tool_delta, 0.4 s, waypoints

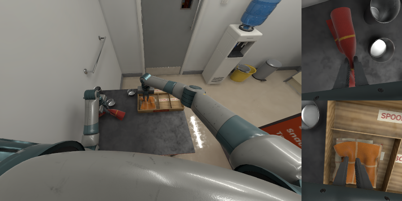R -45 772 502, -5 100 -1, 100 5 5, 19. L -361 764 383, 0 100 9, 8 -9 99, 12. Base. Head 7 57. Camera 1625, 0 84 54, 100 0 0

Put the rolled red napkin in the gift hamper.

R501501519500500500500 L489517470492501497497 B500500500
